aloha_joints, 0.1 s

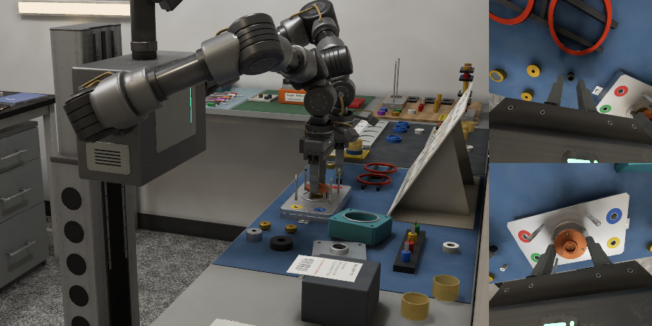R joints 116 -10 -113 87 -64 27 7, 482 58 57, 0 0 -100, 3 -100 0, 59. L joints 120 33 -124 115 -65 15 0, 486 254 41, 1 0 -100, 20 -98 0, 26. Torso joints 576. Base. Camera 908 -1486 566, -36 89 -28, 93 37 0
[2.096, 0.573, -2.161, 2.009, -1.128, 0.269, 0.003, 0.24, 2.029, -0.183, -1.966, 1.516, -1.113, 0.479, 0.118, 0.54, 0.576, 0.000, 0.000, 0.000]

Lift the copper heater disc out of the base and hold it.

[2.096, 0.573, -2.161, 2.011, -1.128, 0.269, 0.004, 0.24, 2.039, -0.181, -1.960, 1.517, -1.117, 0.486, 0.117, 0.48, 0.577, 0.000, 0.000, 0.000]
